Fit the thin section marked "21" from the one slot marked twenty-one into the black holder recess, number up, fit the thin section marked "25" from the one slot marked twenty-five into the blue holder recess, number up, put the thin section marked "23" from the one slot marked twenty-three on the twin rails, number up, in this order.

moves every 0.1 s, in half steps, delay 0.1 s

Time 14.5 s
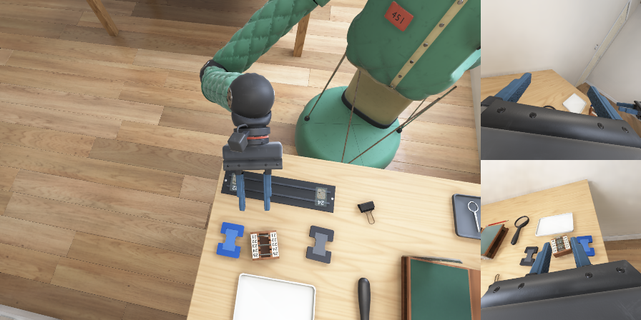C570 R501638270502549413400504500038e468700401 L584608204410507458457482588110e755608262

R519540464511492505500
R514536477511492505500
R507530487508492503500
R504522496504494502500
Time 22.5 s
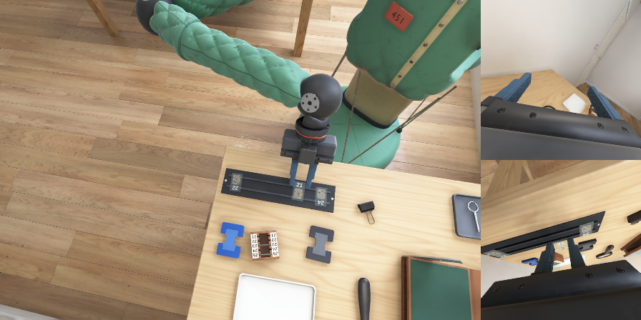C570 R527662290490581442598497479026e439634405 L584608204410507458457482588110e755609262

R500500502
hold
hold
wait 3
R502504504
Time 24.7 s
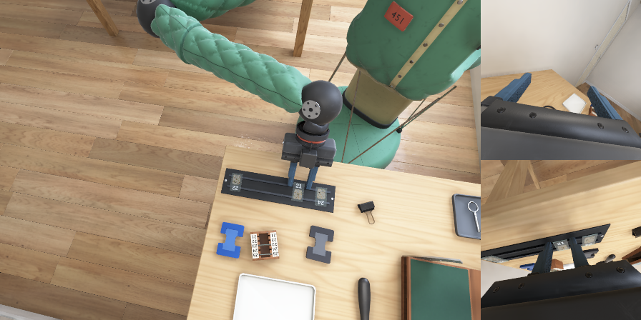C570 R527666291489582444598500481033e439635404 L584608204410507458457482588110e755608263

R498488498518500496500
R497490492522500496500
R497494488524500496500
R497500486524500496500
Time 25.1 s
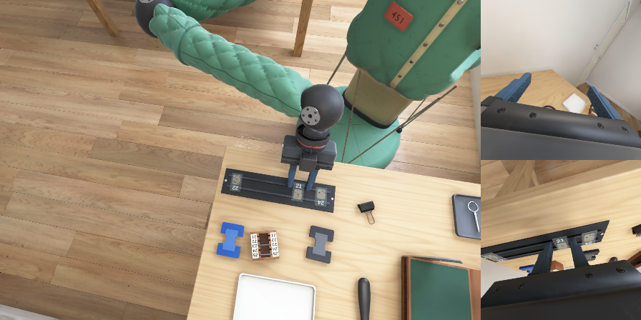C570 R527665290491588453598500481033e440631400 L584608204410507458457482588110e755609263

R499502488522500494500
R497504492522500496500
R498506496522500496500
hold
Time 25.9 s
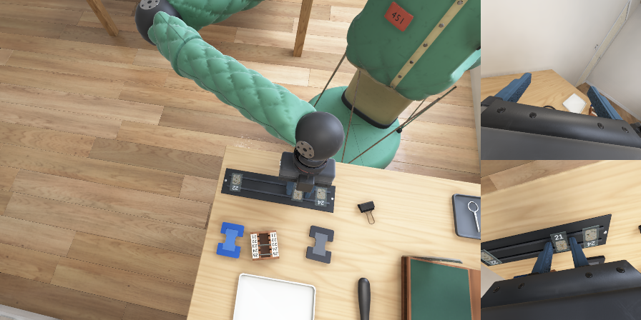C570 R526667286495597475598500482033e443628391 L584608204410507458457482588110e755608263

R500498502
hold
hold
R500498502500500500493
R500498502500500500504
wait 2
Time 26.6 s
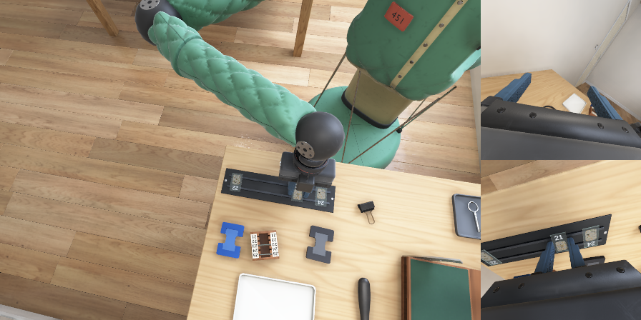C570 R526667286495597475598500482026e443628391 L584608204410507458457482588110e755608263

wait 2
R500490502
R502480498
R506474483498502500500
R513474469
R519478450500502500500
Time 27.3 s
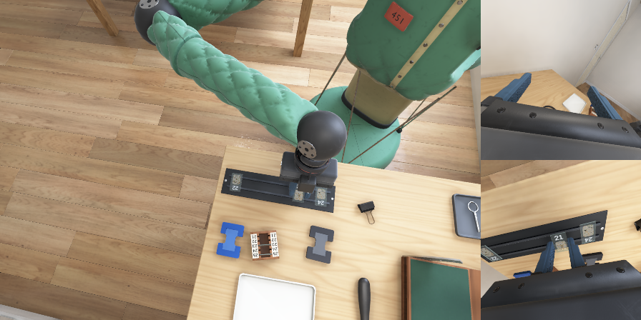C570 R527664284495597475598500481026e444627389 L584608204410507458457482588110e755608263

R524482435500502500500
R525490429500504500500
R525496429
R522502438498502500500
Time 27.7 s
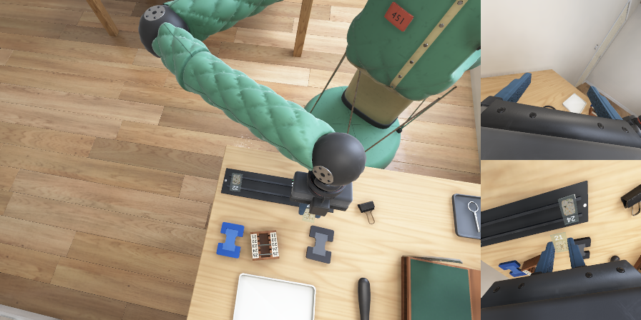C570 R532661271495597475598500479026e449624376 L584608204410507458457482588110e755609262

R519504446498502500500
R514508458498504500500
R511510469
R506510481
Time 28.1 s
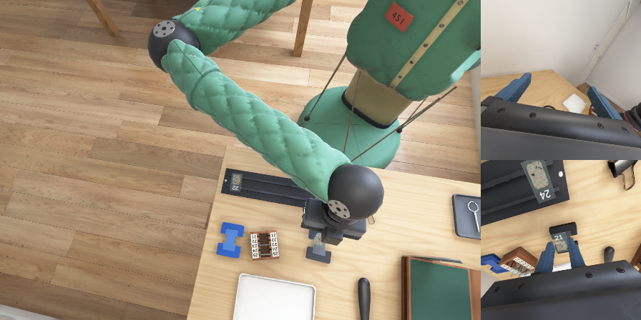C570 R536662259494597475597500477026e456624365 L584608204410507458457482588110e755608263

R503508492
R502504500
hold
hold
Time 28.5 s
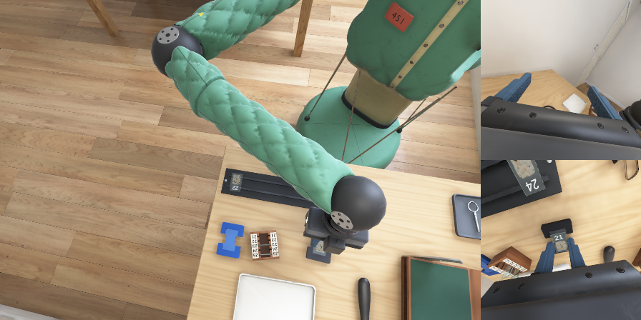C570 R537665256494597475597500477026e457626363 L584608204410507458457482588110e755608263

hold
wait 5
R498500502
R498502502
R500504502
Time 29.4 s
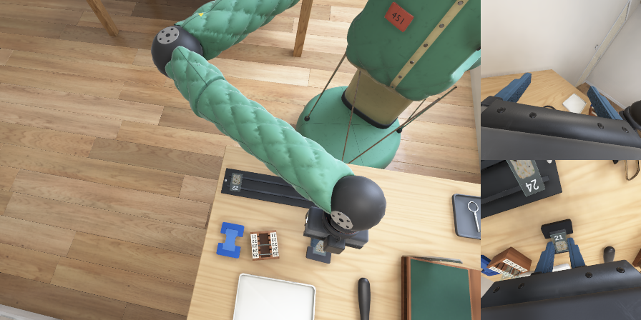C570 R537665256494597475597500476026e457626363 L584608204410507458457482588110e755608263

R500504502
R500504502
R500504502
hold
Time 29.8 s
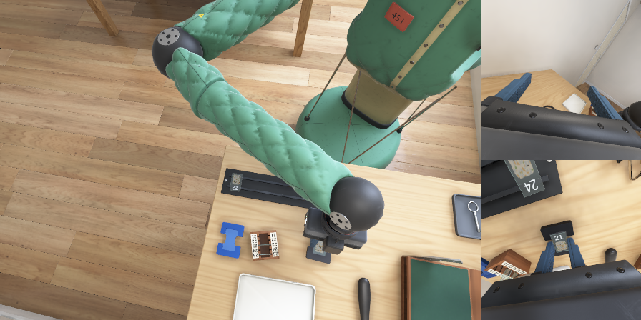C570 R537667256494597475597500477026e457626363 L584608204410507458457482588110e755608263

R500500502
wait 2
R500498502500500500510
R500498502500500500507
hold
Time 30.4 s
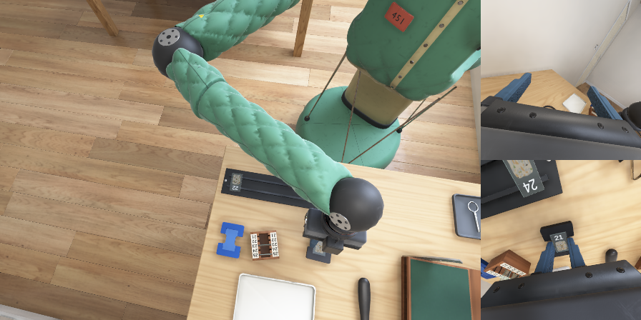C570 R537667255494597475597500476026e457627363 L584608204410507458457482588110e755608263

hold
R500496504
hold
hold
hold
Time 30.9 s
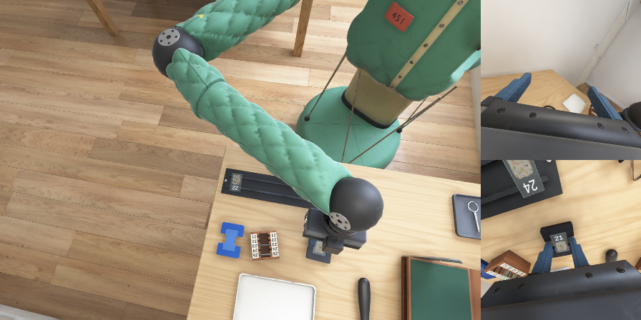C570 R537667256494597475597500477033e457627363 L584608204410507458457482588110e755608263

R500488502
R500478502
R498464502498498500500
R494452503496494500503
R484440502494492499500
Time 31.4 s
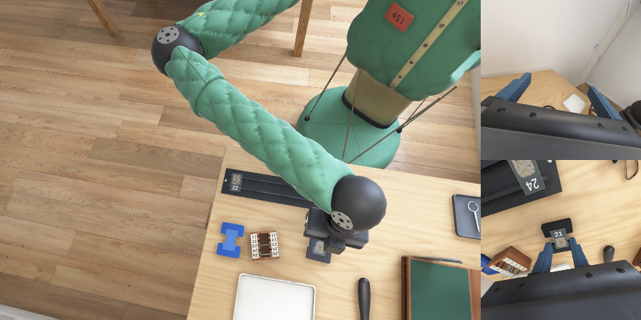C570 R537663255494596474597500477033e457625363 L584608204410507458457482588110e755608263

R472434499494488499500
R449442495492486501500
R427454493490486501500e479498534
R419472494492486499500
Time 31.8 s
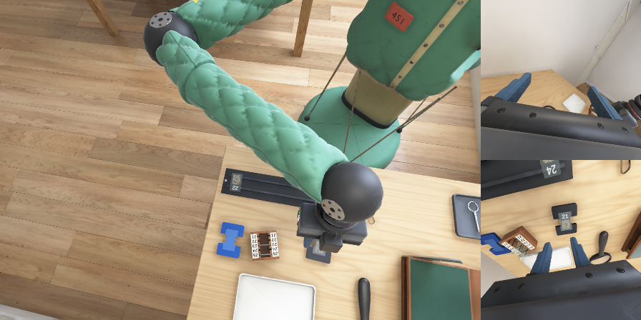C570 R530651255496595469599499485036e454619368 L584608204410507458457482588110e755608263

R419484494492486501500
R431496492490488501500
R441504495490488501500
R453510496490486501500
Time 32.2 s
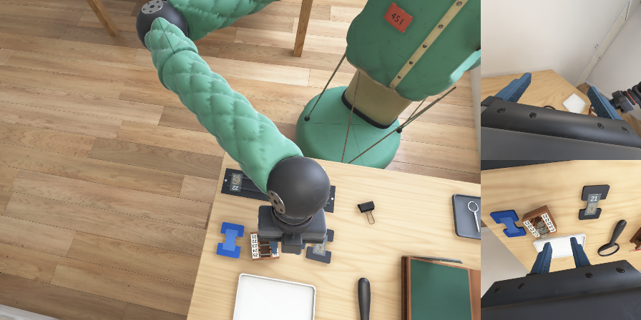C570 R514647252500593463600498496036e448621378 L584608204410507458457482588110e755609263

R466512497490488503500
R478514500492490503500
R490512501494492501500
R498506502
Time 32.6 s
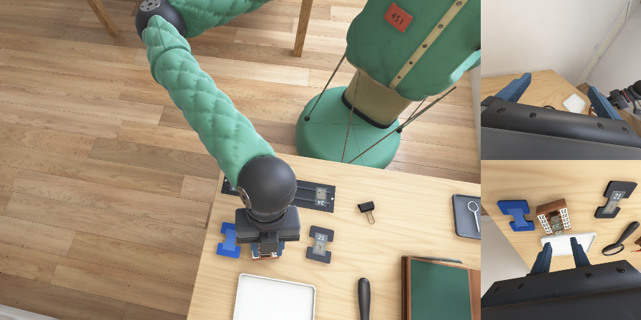C570 R506651251502590458600500505036e445625384 L584608204410507458457482588110e755609263

hold
hold
hold
R498496502
hold
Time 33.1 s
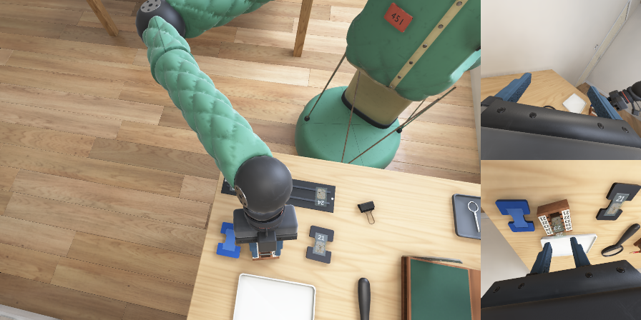C570 R505652251503590456600500507036e445626385 L584608204410507458457482588110e755609263

hold
hold
R500502502
R500508502500498500500
R500516502
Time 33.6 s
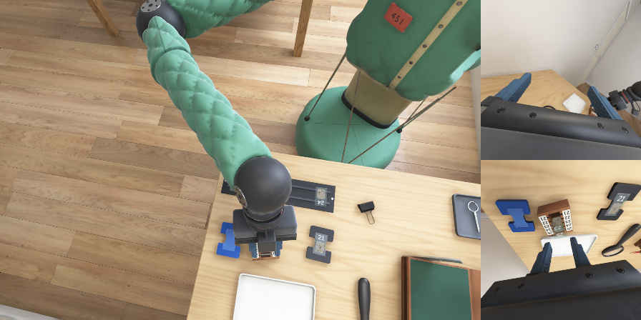C570 R505652251503590456600500507036e445626385 L584608204410507458457482588110e755609263

R498518502500500500497
R500518502
R500516502
R500512502
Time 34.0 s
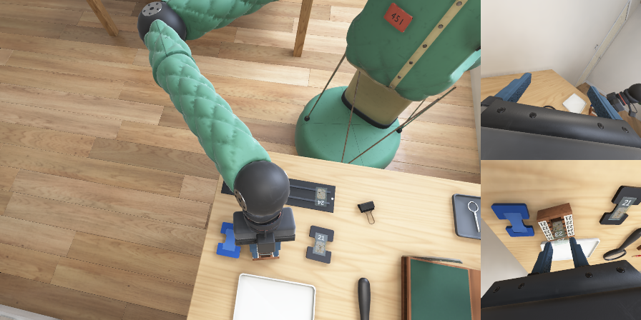C570 R505657251504590457600500507033e445628385 L584608204410507458457482588110e755609263

R500506504
R500500504
hold
R500498502498500500488
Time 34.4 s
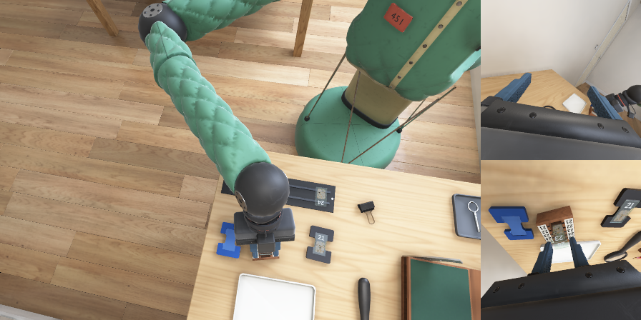C570 R505658251504590457600500507033e445629385 L584608204410507458457482588110e755609263

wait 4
R500496502500500500493
R500496502500500500504
hold
hold
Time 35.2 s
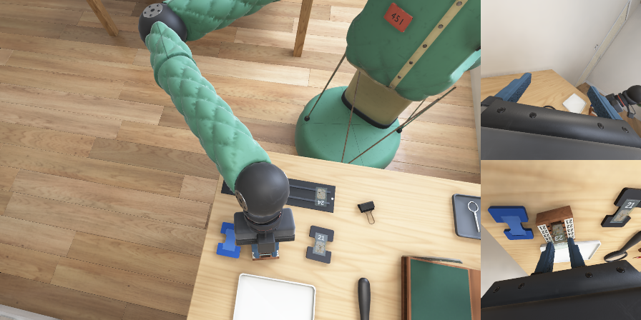C570 R505658251503590456600500507026e445630385 L584608204410507458457482588110e755609263

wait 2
R498494504
R498490504
R500486502
R500482502
R500478502
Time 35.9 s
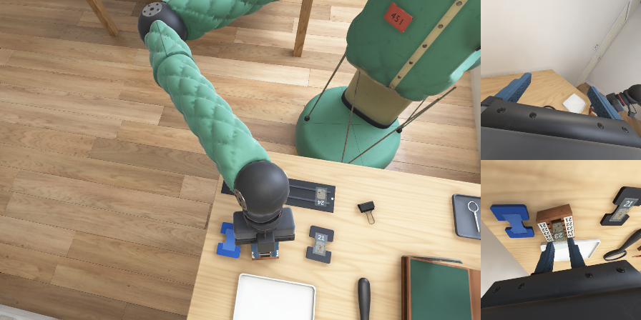C570 R505657251504590456600500507026e445629385 L584608204410507458457482588110e755609263

R500474502
R500468502
R500466504
R500466504
